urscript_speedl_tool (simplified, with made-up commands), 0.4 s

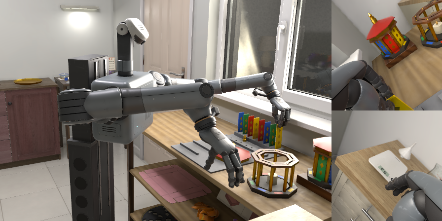R 175 439 909, 0 100 0, 66 0 -75, 96, tips 17 -13 122, 29 106 123, 6 107 125, -18 107 121. L 579 510 1615, 5 99 -9, -49 10 86, 0, tips 16 -39 123, 24 -54 125, 6 -54 124, -13 -40 63. Base. Camera 665, 1 27 96, 100 -2 0

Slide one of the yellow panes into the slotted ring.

right: speedl(in_tool([0.000, 0.000, 0.000, 0.00, 0.00, 0.00]), a=5)
right: rq_move(0)
right: set_thumb([0.000, 0.000, 0.000])
right: set_index([0.000, 0.000, 0.000])
right: set_middle([0.000, 0.000, 0.000])
right: set_ring([0.000, 0.000, 0.000])
left: speedl(in_tool([-0.001, 0.001, -0.045, 0.00, 0.00, 0.00]), a=5)
left: rq_move(255)
left: set_thumb([0.000, 0.000, 0.000])
left: set_index([0.000, 0.000, 0.000])
left: set_middle([0.000, 0.000, 0.000])
left: set_ring([0.000, 0.000, -0.007])
set_base([0.000, 0.000, 0.000])
